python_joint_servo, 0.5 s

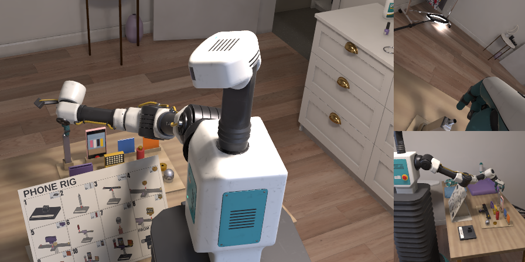R joints 14 56 56 23 -63 61, 350 -770 181, 0 0 -100, 19 -98 0, 24, tips 15 19 124, 15 74 126, 6 43 75, -10 40 67, -22 39 60. Torso joints 454. Base. Camera 289 934 1373, -19 -79 -58, -98 19 5
arm.servo_j([0.237, 0.984, 0.985, 0.393, -1.098, 1.068])
arm.gripper.move(0.024)
arm.move_thumb(0.015, 0.019, 0.124)
arm.move_index(0.015, 0.074, 0.126)
arm.move_middle(0.006, 0.043, 0.075)
arm.move_ring(-0.010, 0.040, 0.067)
arm.move_little(-0.022, 0.039, 0.060)
torso.move(0.454)
base.move(0.000, 0.000, 0.000)

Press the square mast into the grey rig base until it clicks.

arm.servo_j([0.311, 0.896, 0.823, 0.304, -0.982, 1.038])
arm.gripper.move(0.025)
arm.move_index(0.016, 0.075, 0.126)
arm.move_little(-0.021, 0.039, 0.060)
